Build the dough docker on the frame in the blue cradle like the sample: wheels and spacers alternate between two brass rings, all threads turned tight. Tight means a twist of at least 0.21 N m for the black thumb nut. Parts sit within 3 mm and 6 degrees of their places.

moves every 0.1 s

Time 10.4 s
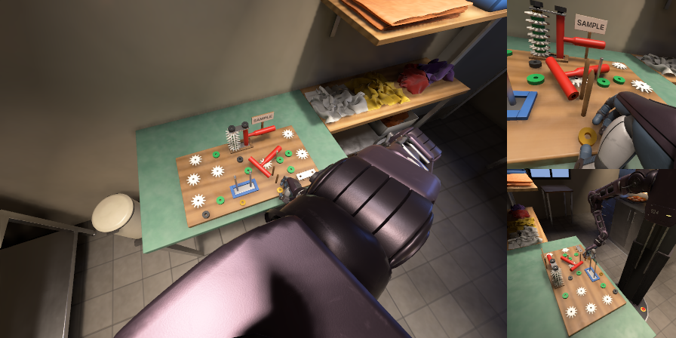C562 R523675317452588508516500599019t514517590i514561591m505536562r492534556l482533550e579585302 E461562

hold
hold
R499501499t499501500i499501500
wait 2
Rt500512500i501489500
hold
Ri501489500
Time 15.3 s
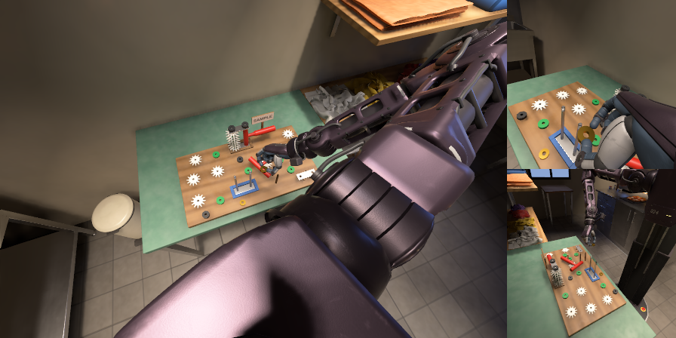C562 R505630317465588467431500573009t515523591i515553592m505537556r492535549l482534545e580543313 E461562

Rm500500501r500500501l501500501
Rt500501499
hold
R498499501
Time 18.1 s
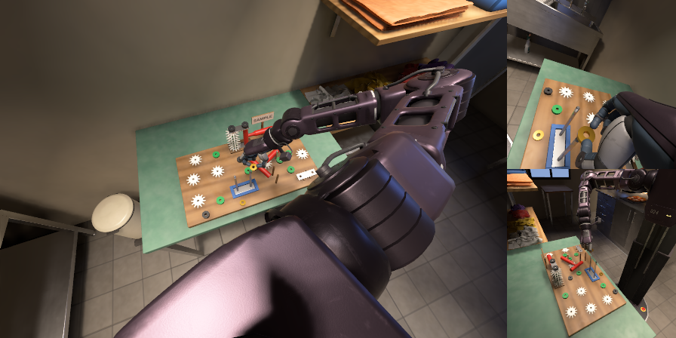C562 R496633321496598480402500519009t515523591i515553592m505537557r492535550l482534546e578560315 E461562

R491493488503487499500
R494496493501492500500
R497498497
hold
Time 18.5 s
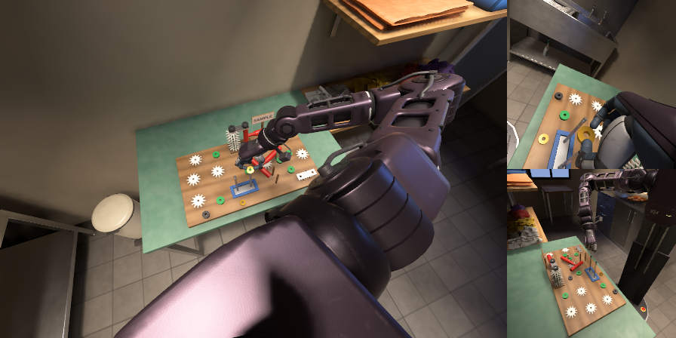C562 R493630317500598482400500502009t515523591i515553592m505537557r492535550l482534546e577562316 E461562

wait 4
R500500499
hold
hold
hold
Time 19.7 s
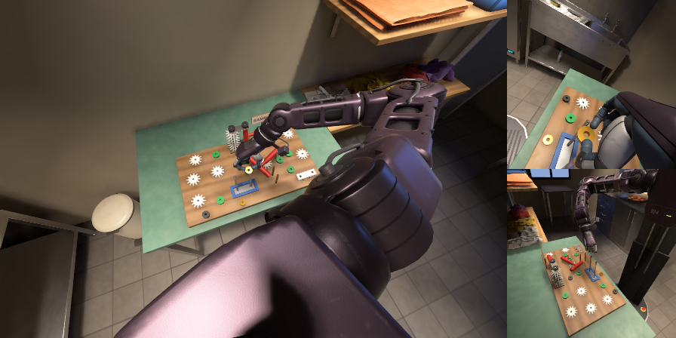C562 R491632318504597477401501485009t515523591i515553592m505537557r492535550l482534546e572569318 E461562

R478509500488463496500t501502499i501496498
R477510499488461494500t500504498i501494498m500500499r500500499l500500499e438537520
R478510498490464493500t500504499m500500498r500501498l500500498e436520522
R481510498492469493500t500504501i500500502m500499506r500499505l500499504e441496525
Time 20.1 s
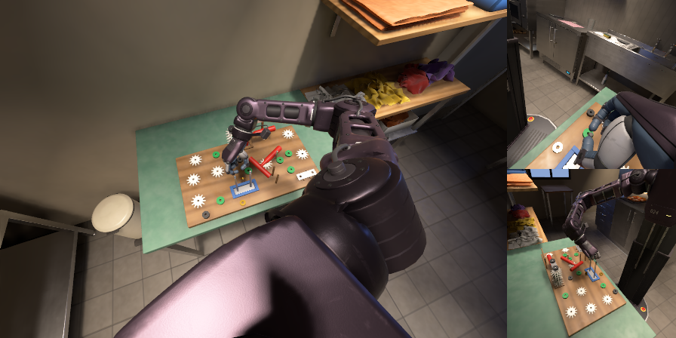C562 R484635317521593468417500444004t515526589i516548590m505537556r492535550l482534545e551584325 E461562

R489506499496481495500e461489518
R496502500499492498500t500501501i500501501e484491509
Rt500501499i500497498m500501501
Rt500501500i499500500m500501501
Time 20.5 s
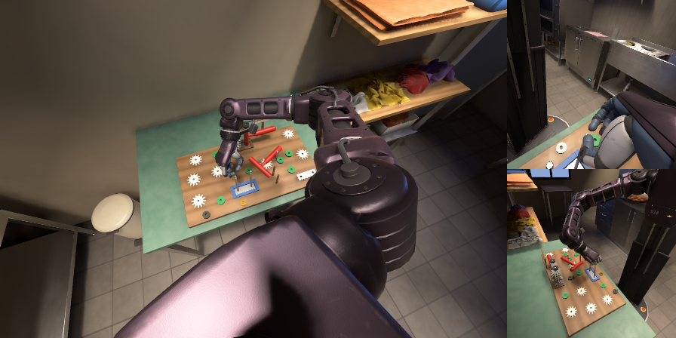C562 R481637317533589469432500426001t515529590i516548591m505536562r492534555l482533550e541581330 E461562

Ri500501500
hold
R499498498500497500500t499492500i499509500
R500494495500490501500t498488501i498512500e492488507
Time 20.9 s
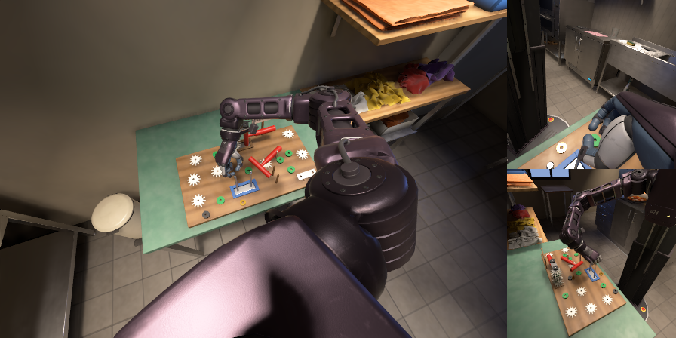C562 R481637317533589470433500426003t515528590i515551591m505537563r492534555l482533550e541581330 E461562

R500491491501480501500e482475513
R500489485502467502500t499495500e468463518
R501491481502457503500e456459517
R502496480501450504500e449462512
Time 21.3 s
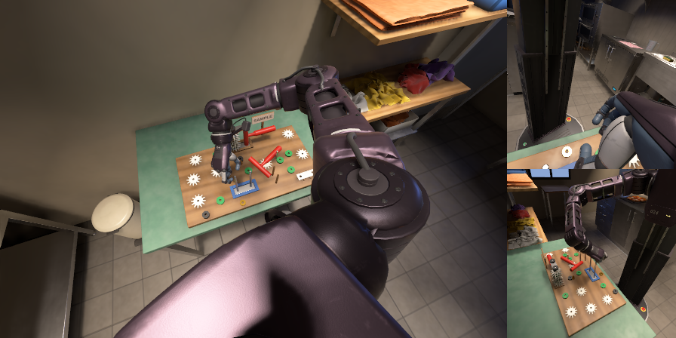C562 R482634312539591486466500406018t513518591i514561592m505537563r492534555l482533550e530569335 E461562

R504503479500448503500e446470505
R504513479500449503500e443480498
R504523480500453503500e443484493
R504536483499458503500e448501488
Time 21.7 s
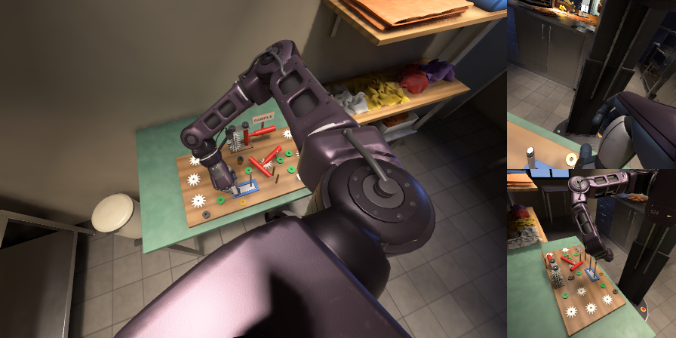C562 R483639306535593513534500406018t513518591i514561592m505537563r492534555l482533550e508560336 E461562

R503548486499465502500e458521484
R502557490499475502500e470537482
R502558493499484501500e481540482
R501548496499492501500e488535484
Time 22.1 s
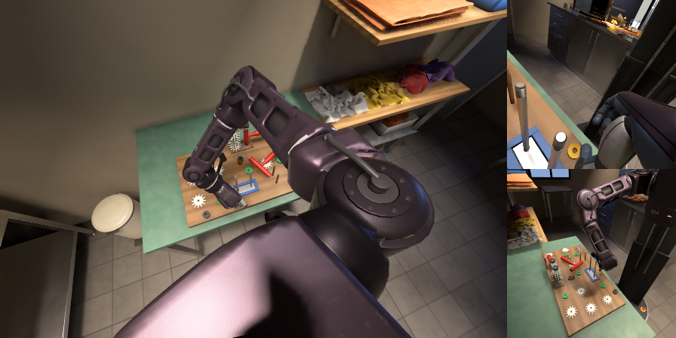C562 R484659303526594523566499425018t513518591i514561592m505537563r492534555l482533550e494571329 E461562

R500533497500496501500
R500516498
hold
hold
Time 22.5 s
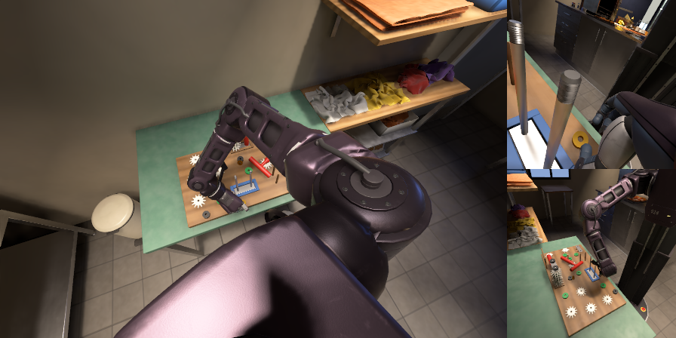C562 R484668302525594523569500427018t513518591i514561592m505537563r492534555l482533550e493578326 E461562

hold
hold
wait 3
R501505498
R503510498
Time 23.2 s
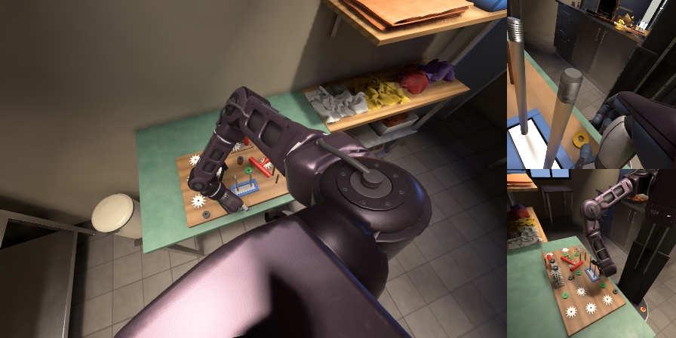C562 R485669302525594523569500427018t513518591i514561592m505537563r492534555l482533550e493578326 E461562

R504512498
R503510500
R502509501
R502508501
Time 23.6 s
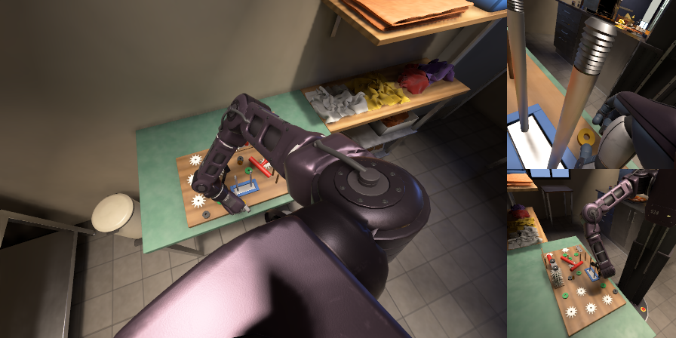C562 R486673302525594523568500427018t513518591i514561592m505537563r492534555l482533550e493581325 E461562

R501507501
R501505500
Rt500499500
hold
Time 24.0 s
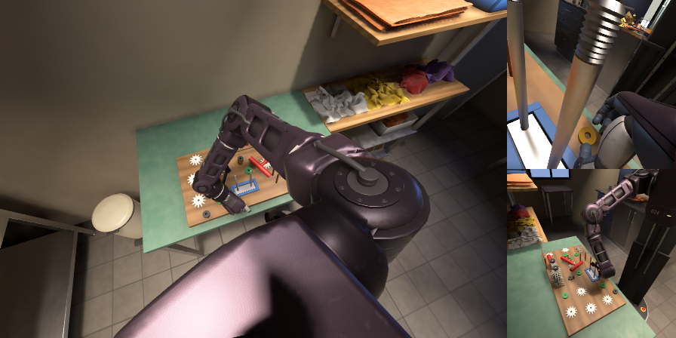C562 R486674303524594524569501427018t514518590i514561592m505537563r492534555l482533550e494582325 E461562

R501504501
Rt499499501
hold
R501502501t499499502
R501500501
R501500502499497498500
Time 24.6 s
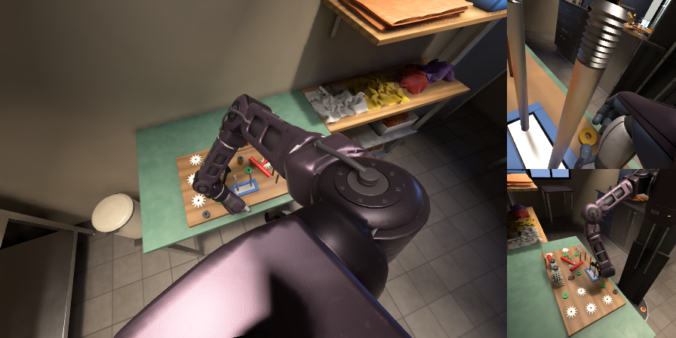C562 R486674303524594524569501427018t514518590i514561592m505537563r492534555l482533550e494582325 E461562

R502502502500490497500
R502503502500484497500
R502503501500481498500t500498501e485500492
R501503501500480499500
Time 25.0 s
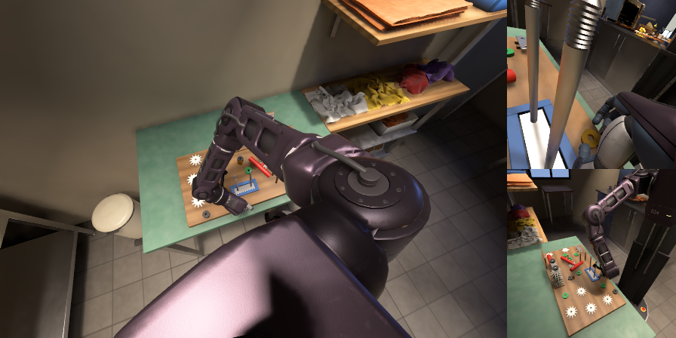C562 R487674304520593529582500443019t516517591i514561592m505537563r492534555l482533550e490582323 E461562

R500503500499479499500
R500503499499479499500t497499501
R500504499499481499500t496498501
R499505499500485499500t495499500
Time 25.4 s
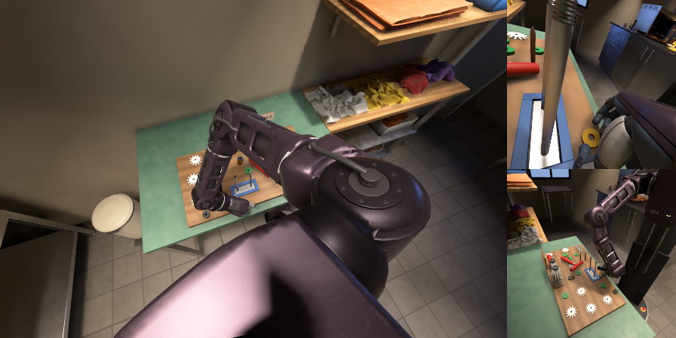C562 R487675304512594533594500467019t515517591i514561592m505537563r492534555l482533550e486582321 E461562

R499505500500492499500
hold
Re503506499
hold
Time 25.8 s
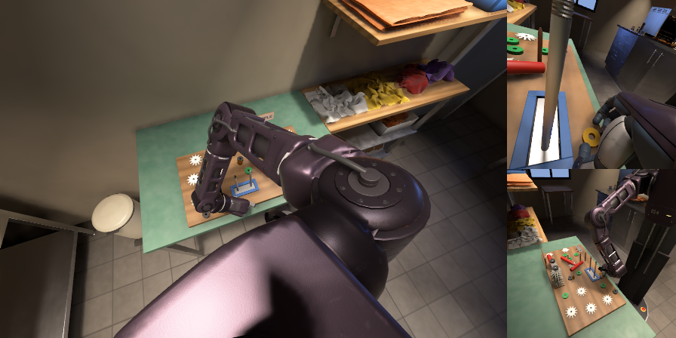C562 R487675304511593534596500471018t515518590i514561591m505537563r492534555l482533550e485582320 E461562

Rt495498501
Ri500500501
Rt494498500
R499502500
R499499500
hold
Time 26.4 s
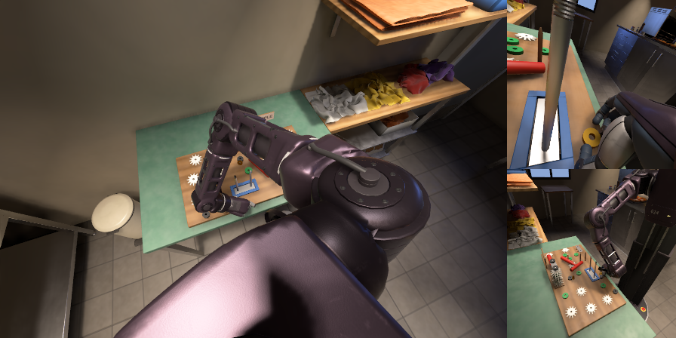C562 R487675304511593534596499471019t512517590i514561592m505537563r492534555l482533550e486582320 E461562

R499501499
Rt498499501
R499503498
Rt499499502
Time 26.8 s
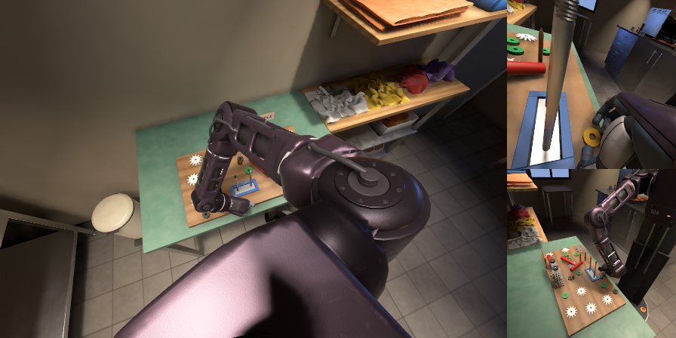C562 R487675304511593534596499471019t512517590i514561592m505537563r492534555l482533550e486582320 E461562

hold
Rt500498502
hold
Ri499500499
R500501499
R499498498500499500500
R498497498500499501500
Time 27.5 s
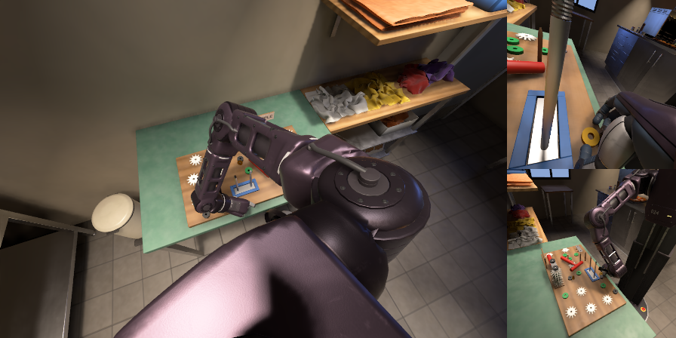C562 R487674304511594534596499471019t513517591i514561591m505537563r492534555l482533550e486582320 E461562

Rt500499501i500500501
R499500499t501501499
R500502499
Rt501501499
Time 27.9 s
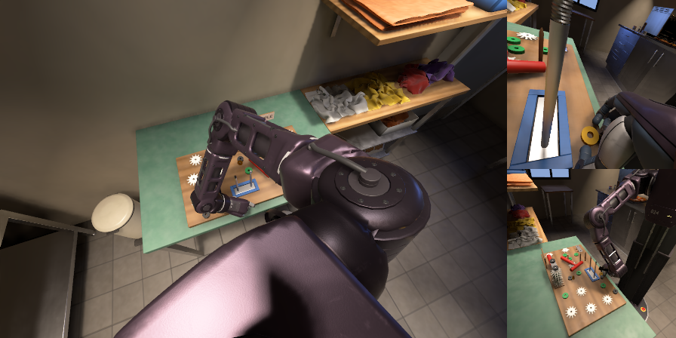C562 R486674303510594534596500472020t513517591i514561592m505537563r492534555l482533550e486582320 E461562

R500501499
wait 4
R500501499i500500499
hold
hold
hold
Ri500500501
R500501499
hold
hold
Rt500512500i501489500
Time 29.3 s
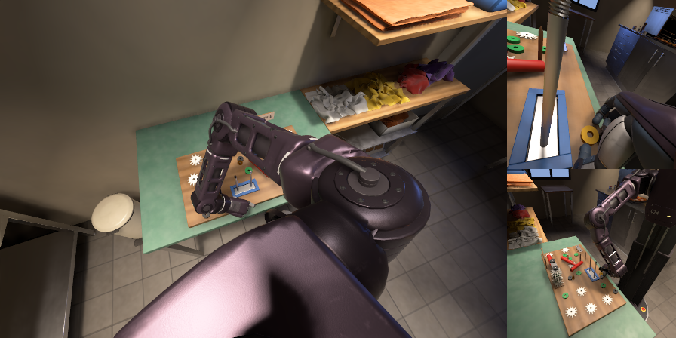C562 R486675303510594534596500472019t514517590i514561591m505537563r492534555l482533550e486582320 E461562

hold
Ri501490500
Rt499500499i500499499
Rt500499498i501497498m500500499r500500499l500500499
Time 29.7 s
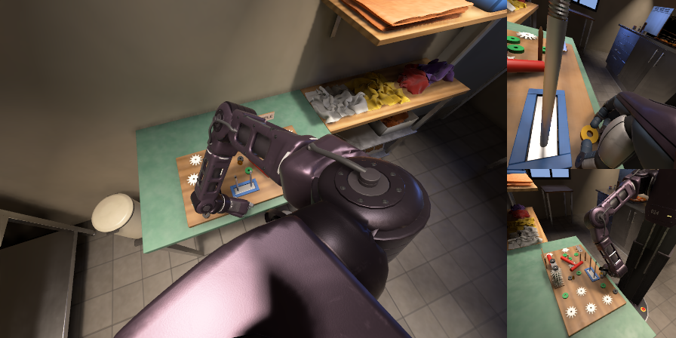C562 R486675303510594534596500472010t514523591i514554592m505537563r492534555l482533550e486582320 E461562

Rt500501498i501495497m500500497r500500497l500500498
Rl501500498
Rt500504500i501495499m500500497r500500498l501501498
R500500500t500504499i501494498m500500497r500500498l501501498
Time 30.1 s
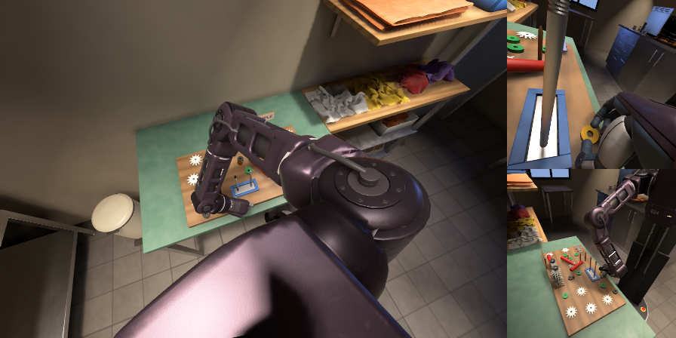C562 R486675303510594534596500472010t515523590i515554591m505537559r492534552l482533547e486582320 E461562

R500500500r500500498l500500498
R500498500m500500497r500500498l500500498
R500496500r500500498l500500498
R500489500t500503498m500500498r500500498
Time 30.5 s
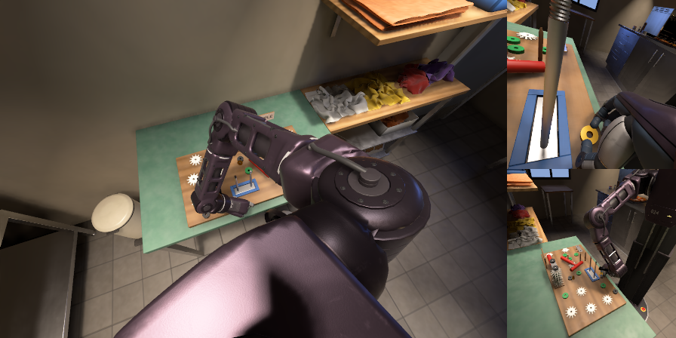C562 R486674303510594534596500472010t515523591i515553592m505537556r492534550l482534545e486582320 E461562

R500479499500501500500t500501499i500496499m500500498r500501499l500501499
R499465500500505500500i500497499m500500499l500501500
R498450502500510499500m500500501r499501501l500500501e502458517
R496442504500518499500e504448518
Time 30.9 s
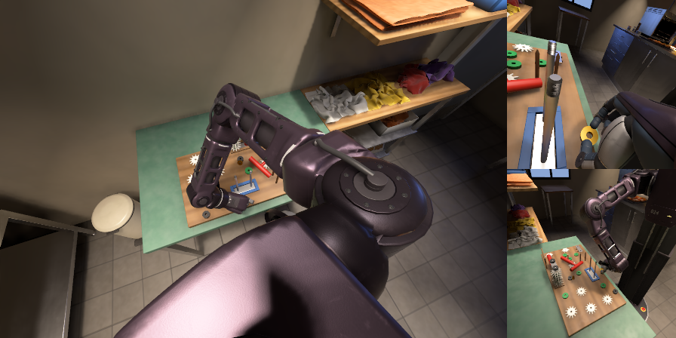C562 R486665304511594533595500468010t515523591i515553592m505537554r492535549l482534544e487572325 E461562

R495442506500527499500t500502498i501496498e514449519
R494450509500537499500t500503498e528461520
R494460511500544499500i501495498m500500499r500501499l500500499e538476519
R494471513500549499500t500504498i501494498m500500498r500501498l500501498e540486516
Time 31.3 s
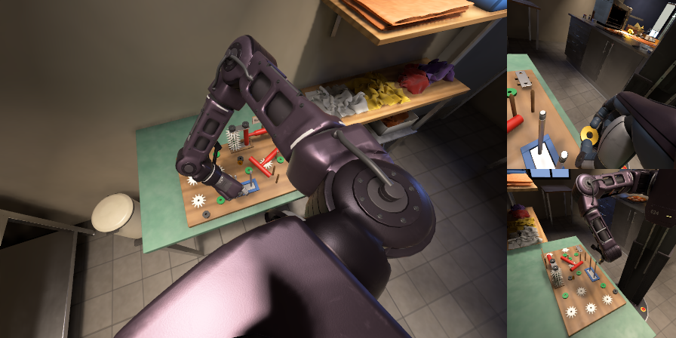C562 R485642307525594525570500429009t515523591i515553592m505537556r491535550l482534545e496556333 E461562

R493479514500552500500e543491514
R493488514500554500500m500501498
R493493515500554500500i501494497r500500499
R494499515500553499500
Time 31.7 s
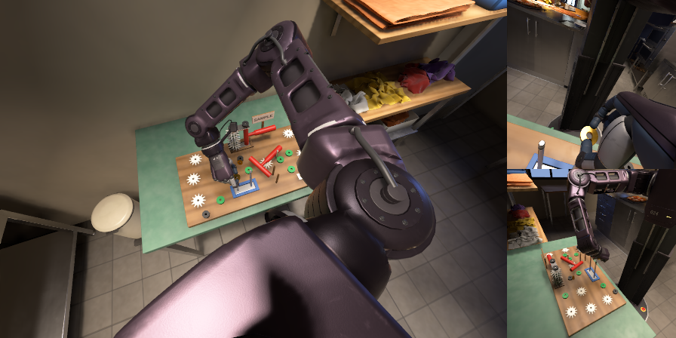C562 R482635312535594502507500400010t515523591i515553592m505538553r491536548l482535543e513554337 E461562

R495505514500552499500e547514502
R496508511500545500500e544517499
R498510508500534500500
R499509505500521500500
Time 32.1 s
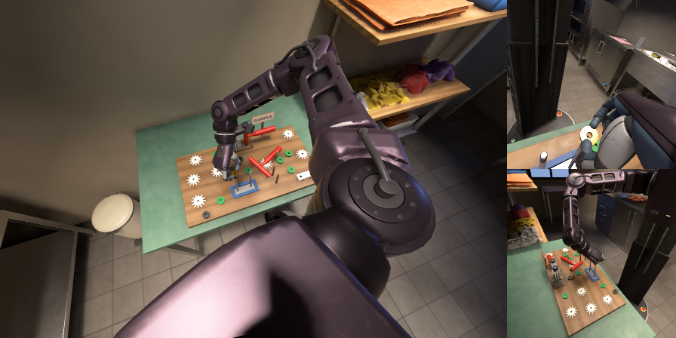C562 R480638316531593481448500415010t515523591i515553592m505538553r491536547l482535543e529560337 E461562

Rt500503498i501495498
Rt500501499i500497499m500499501
R499500498501500501500m500499502r500500501l501499501
Rm500499503r500499502l501499502
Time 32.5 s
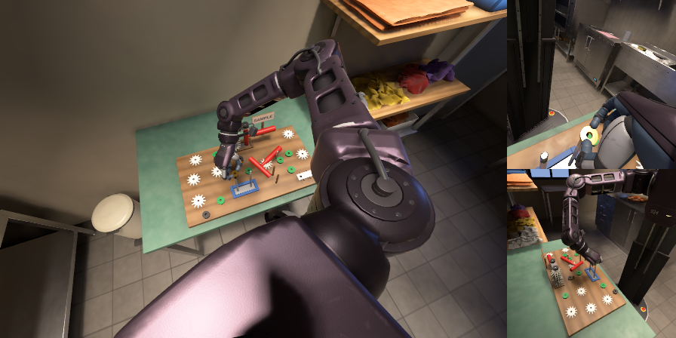C562 R480640317529593478441500419010t515523591i515553592m505537554r491536548l482535543e531561337 E461562

Rr500499503
R500499498501500499500m500500502
R499500496505500495500
R499500493509500491500e493495501
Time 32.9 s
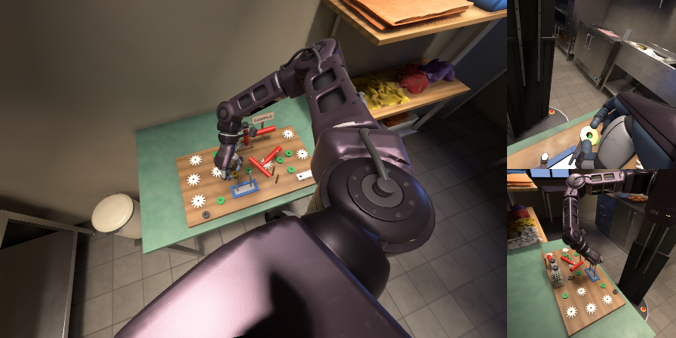C562 R480640317530593479441501419009t515523591i515553592m505537556r491535550l482534545e530560337 E461562

R499500493510500491500e494495501
R499500495
R499502498
R500503499
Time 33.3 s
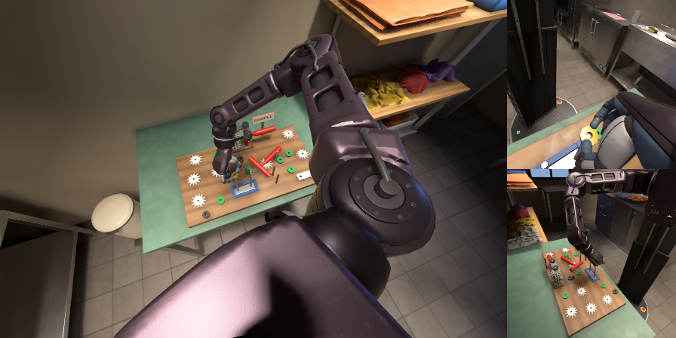C562 R480640315538592489441515420010t515523591i515553592m505537557r491535550l482534545e528559337 E461562

R500505499
R500505498
R500504498
R500502499
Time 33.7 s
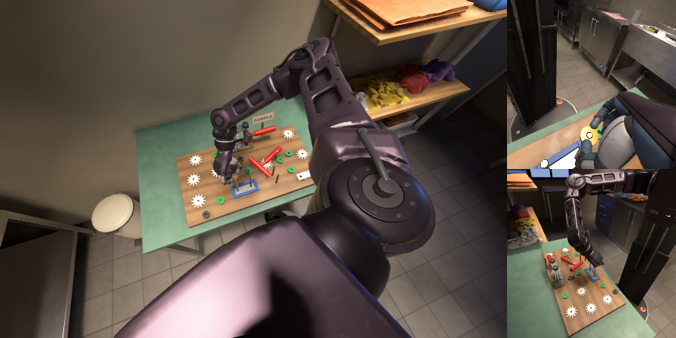C562 R480642315538592488441514420010t515523591i515553592m505537557r491535550l482534545e528560337 E461562

hold
hold
hold
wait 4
R500506499495502504500
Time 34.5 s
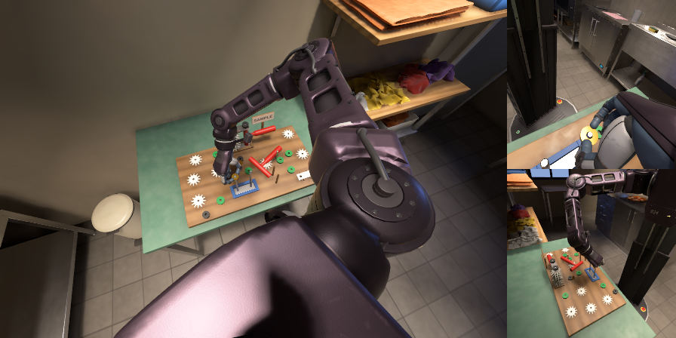C562 R480642315538592488441514420010t515523591i515553592m505537557r491535550l482534545e528560337 E461562

R500514499491505507500
R501525499491505507500
R500531500494503505500
R500536499
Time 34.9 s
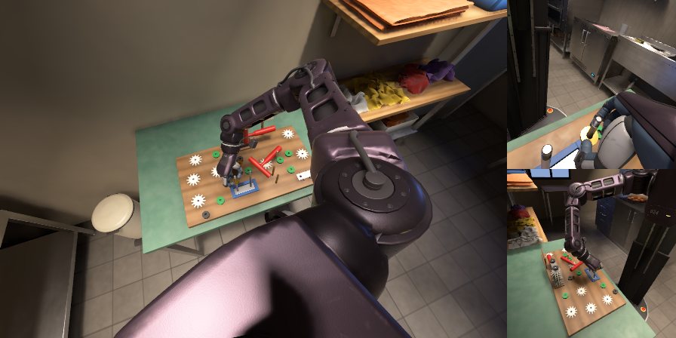C562 R480652315529593476437500423010t515523591i515553592m505537557r491535550l482534545e529569335 E461562

R499537499499501501500i501496498e487523494
R500537499t500502498m500500499r500500499
R500537499t500503498i501495498
R500533498m500500498r500501498l500501499
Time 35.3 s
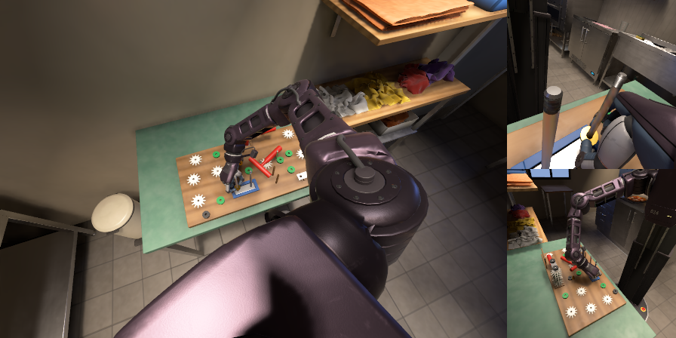C562 R480667315529592475436499423009t515523591i515553592m505537556r492535550l482534545e525579333 E461562

R499526498t500504498m500500498
R500515499i501494497m500500498r500501498l500501498
Rm500501498
R500500499t499503498i500495498
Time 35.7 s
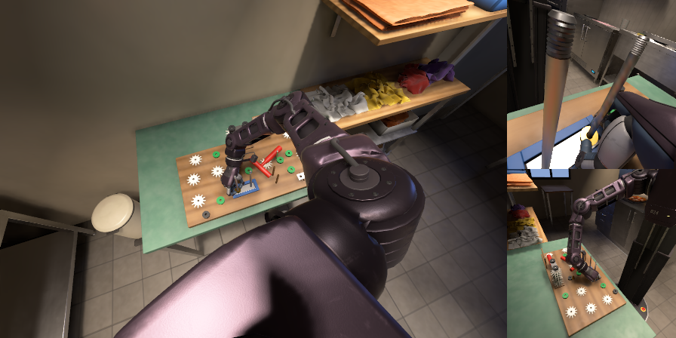C562 R480673315529593475436500423010t515523591i515553592m505538553r492536548l482535543e522584330 E461562

Rt499501498i500497498m501500500
R500499499501500500500t499501499i500497499m500499502r500499501l500499501
Rm500499503r500499502l500499502
Rr500499502
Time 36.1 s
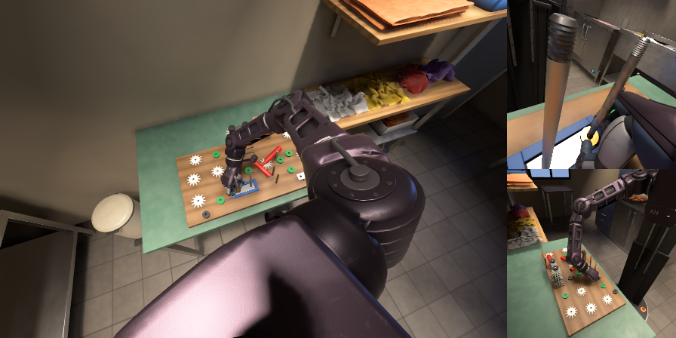C562 R480672315529593476436500423010t514523591i515553592m505537555r492535549l482534544e522584330 E461562

R499500499m500500502r500500502l501500502
hold
hold
Rt500501499i500499499
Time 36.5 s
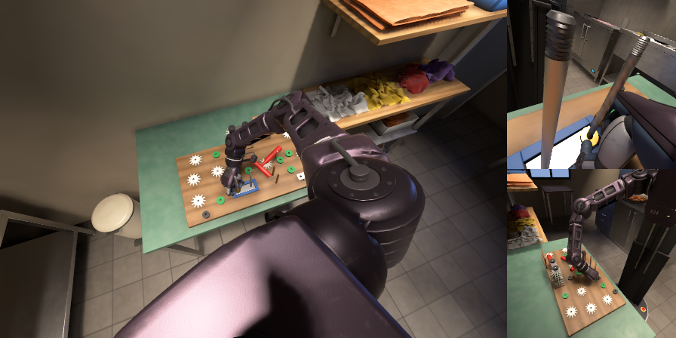C562 R480673315529593476436500423010t514523591i515553592m505537557r492535551l482534546e522584330 E461562

Rt500500499i500500501m500500499r500500499l500500499
Rt500498500i500502500
Rt499495501i499504500
Rt499494500i499508499m500500502r500500501l500500501
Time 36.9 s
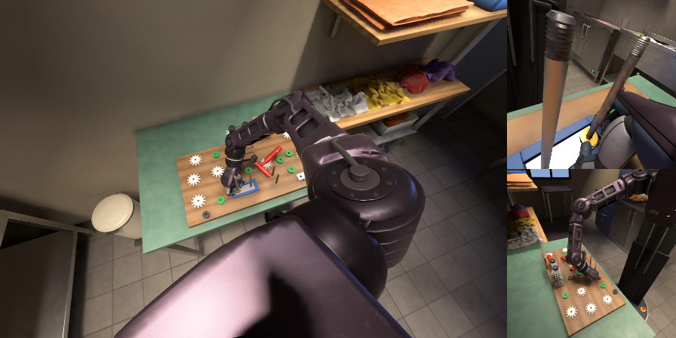C562 R480673315529593476436500423013t514520591i514555592m505537556r492535550l482534545e522584330 E461562

Rm500500504r500500502
Rt500499499m500500505r500500503
Rl500500501
R500499499m500500502l500500501
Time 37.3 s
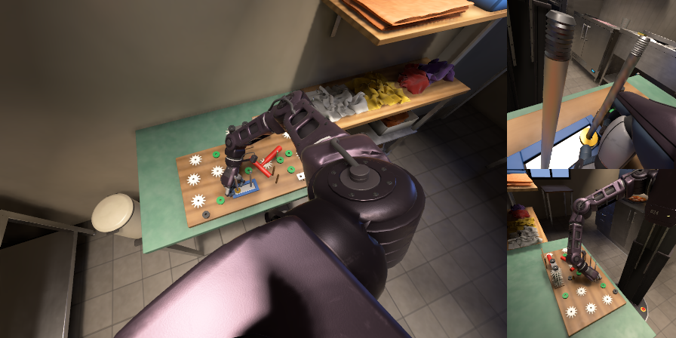C562 R480673315529593476436500423019t513517590i514562592m505537561r492535553l482534546e522584330 E461562

R500498499r500500502l500500501
R500494499m500500501l500500501
R500490499l500500501
R500483499r500499501l500500501
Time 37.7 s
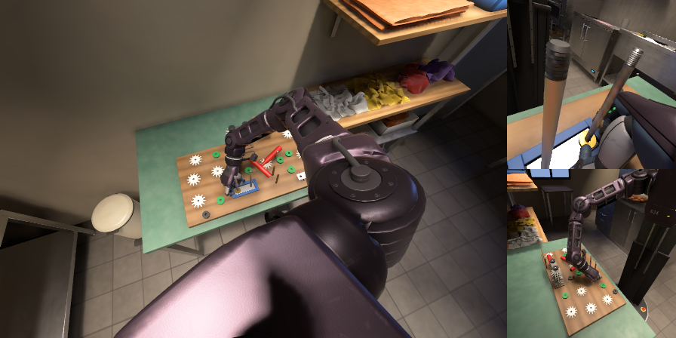C562 R480670315529593476436500423019t513517590i514562592m505537562r492535554l482534548e523583331 E461562

R500473499r500499501l501499502e508480509
R500460500l501499502e514470511
R500446500e518461512
R502438504501500502500
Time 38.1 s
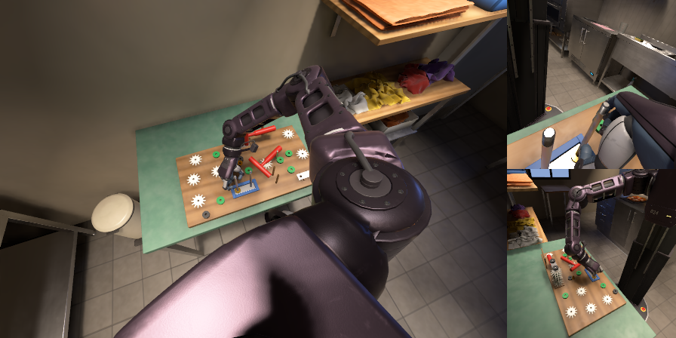C562 R480656315528593477436500423019t514517590i514562592m505537562r492534555l482533550e528572335 E461562

R506437512504501505500
R513456523507501510500
R519488535510502514500
R522517542512502517500e530505492
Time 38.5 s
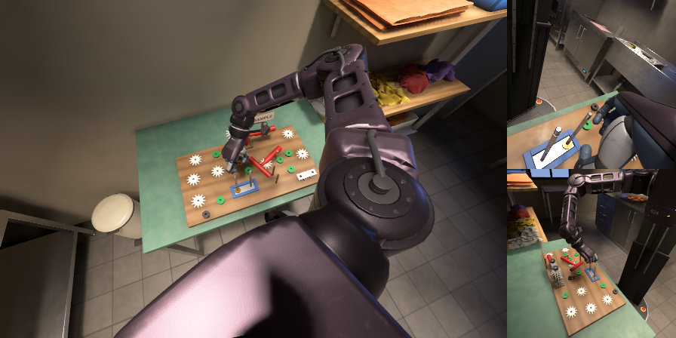C562 R484640324517597485435499424019t514517590i514562592m505537562r492534555l482533550e542561335 E461562

R521534544514502517500
R520541542514502516500
R519543538513502515500
R516539531511502513500
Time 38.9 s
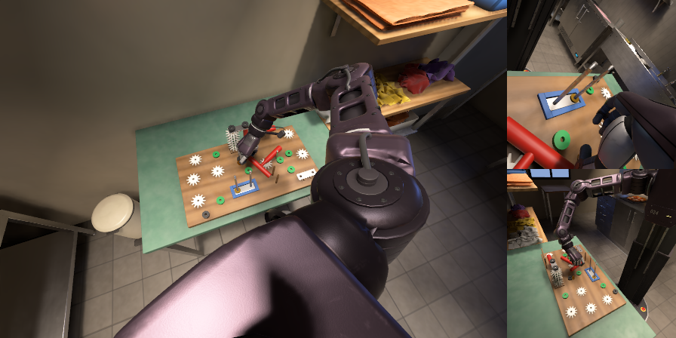C562 R492656343492600503433497426019t514517590i514562592m505537562r492534555l482533550e549568331 E461562

R511532522509501509500
R506521512505500505500
R502509504503500502500
R500502500
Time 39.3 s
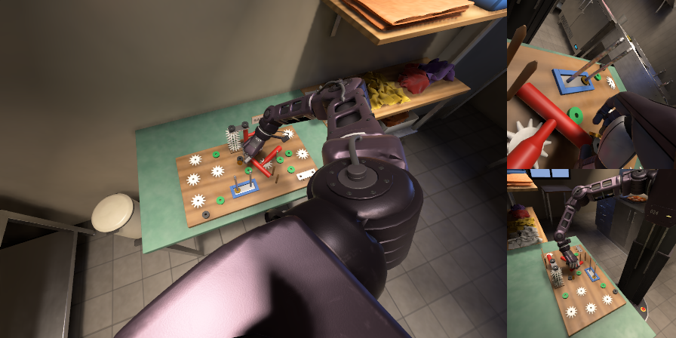C562 R494663348486599510433498426019t514517590i514562592m505537562r492534555l482533550e549575329 E461562

hold
hold
R499505500499500500500
R497511502498501500500
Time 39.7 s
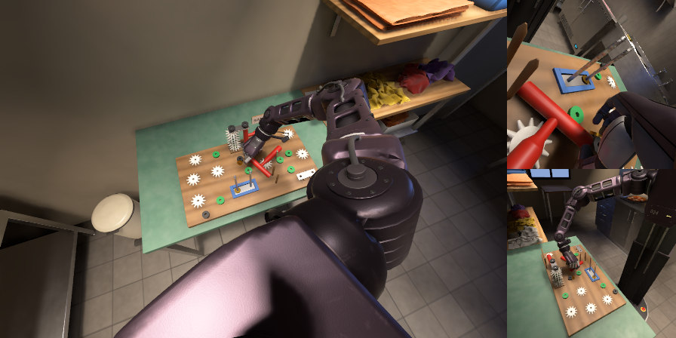C562 R494665348486599509433497426019t514517590i514562592m505537562r492534555l482533550e548576329 E461562

R497514501498500500500
R497512501
R499508499
R499504499
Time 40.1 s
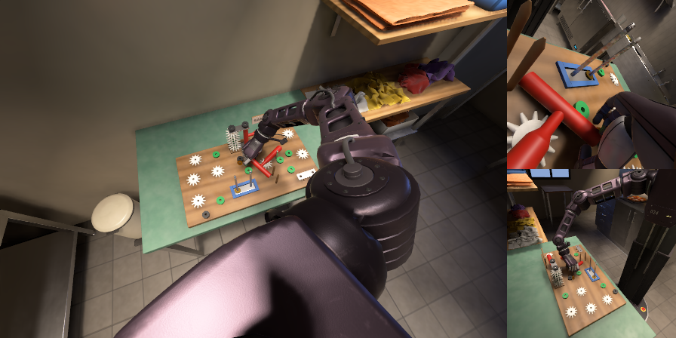C562 R494669348486599508433496426019t514517590i514562592m505537562r492534555l482533550e545580329 E461562

R499502499
hold
hold
hold
Rt501505500i501495500
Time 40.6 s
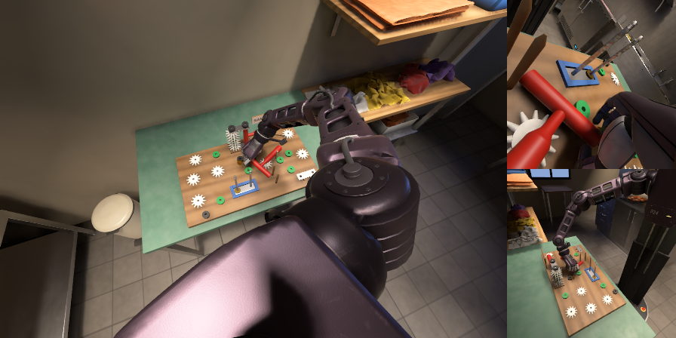C562 R493670348486599508433496426019t514517590i514562592m505537562r492534555l482533550e544581329 E461562

hold
Ri501495500
Rt500502500i500495500
Ri500495500
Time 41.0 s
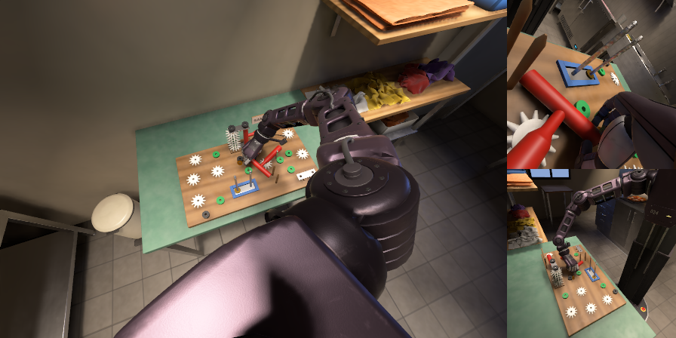C562 R493670348486599508433496426011t514522590i514555592m505537562r492534555l482533550e544581329 E461562

Rt500502500i500495500
Rt500499500i500499499
Rt500503499i501496498m500500499r500500499l500500499
Rt500507497i501494496m500500497r500500497l500500498
